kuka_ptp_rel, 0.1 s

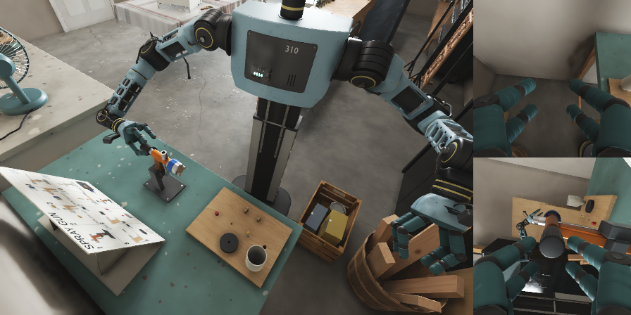R joints -8 65 -18 72 -19 90 -132, 366 -336 997, 18 98 0, 18 -3 -98, 36, tips 18 -27 131, 19 26 131, -19 26 131, -19 -26 131. L joints -36 51 46 127 -115 65 -88, 442 439 1092, 70 -6 -71, -9 -100 0, 39, tips 19 28 131, 19 -27 131, -19 -27 131, -19 27 131. Torso joints 802. Base. Camera 741 143 1559, -61 -24 -75, -41 91 4

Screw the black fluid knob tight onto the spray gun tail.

R: PTP_REL {A1 -0.07, A2 -0.29, A3 0.45, A4 -0.09, A5 -0.68, A6 -0.13, A7 -1.92}
R: GRIP(36.4)
L: GRIP(38.7)
